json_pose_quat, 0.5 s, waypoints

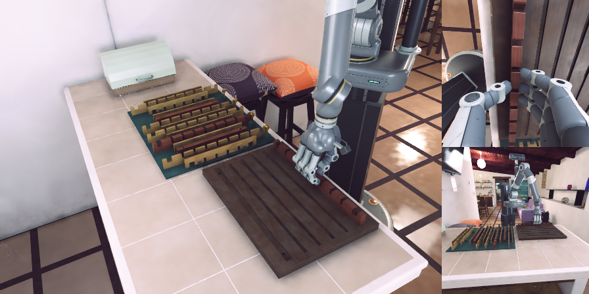R 509 19 68, 6 -4 -100, 84 -54 8, 13, tips 0 -19 175, 30 17 177, 0 17 177, -30 17 177. Base. Camera 1379 244 794, -68 -45 -58, -51 86 -6
{"arm": {"position": [0.509, 0.019, 0.068], "rotation": [0.034, 0.879, 0.476, 0.017], "gripper": 0.013, "thumb": [0.000, -0.019, 0.175], "index": [0.030, 0.017, 0.177], "middle": [0.000, 0.017, 0.177], "ring": [-0.030, 0.017, 0.177]}, "base": [0.000, 0.000, 0.000]}

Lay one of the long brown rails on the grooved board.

{"arm": {"position": [0.509, 0.020, 0.065], "rotation": [0.033, 0.879, 0.476, 0.016], "gripper": 0.022, "thumb": [0.000, -0.025, 0.175], "index": [0.030, 0.022, 0.178], "middle": [0.000, 0.022, 0.178], "ring": [-0.030, 0.022, 0.178]}}
